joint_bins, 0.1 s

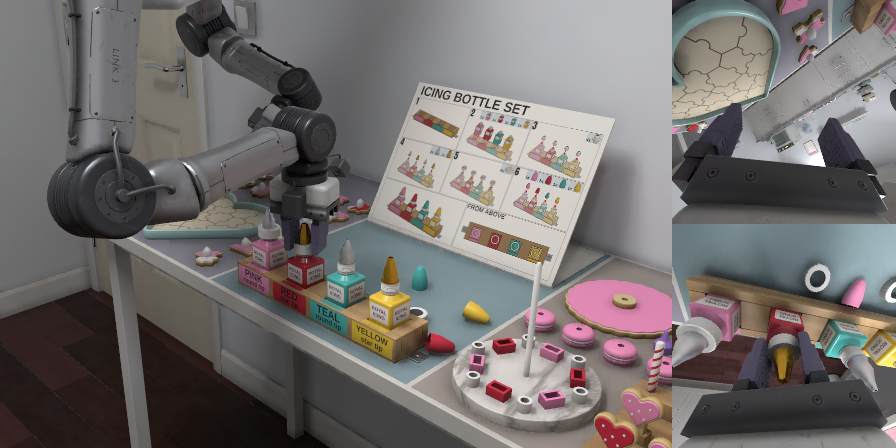R joints -5 27 -44 121 -164 98 159, 252 -138 106, 0 0 -100, 95 -32 0, 35. L joints -21 45 -30 122 75 -80 34, 114 180 140, -50 -59 -64, 18 -79 59, 94. Torso joints 692. Base. Camera 363 -1196 570, -6 92 -38, 100 6 0

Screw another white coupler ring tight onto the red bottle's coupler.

128 128 128 128 128 128 128 136 128 128 128 128 128 128 128 255 128 128 128 128
